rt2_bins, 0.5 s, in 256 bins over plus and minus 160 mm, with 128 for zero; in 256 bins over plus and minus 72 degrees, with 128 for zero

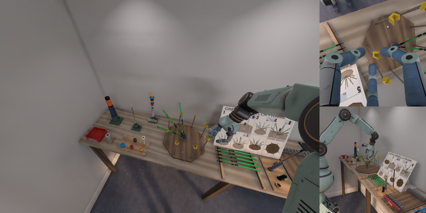R 455 7 209, -15 32 -94, 76 65 10, 34, tips 0 -25 147, 22 12 147, -22 12 147. Base. Camera 54 230 740, 72 18 -67, 24 -97 0

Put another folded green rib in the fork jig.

0 113 44 72 112 108 200 193 128 128 128 128 128 128 128 128 128 128 128 128
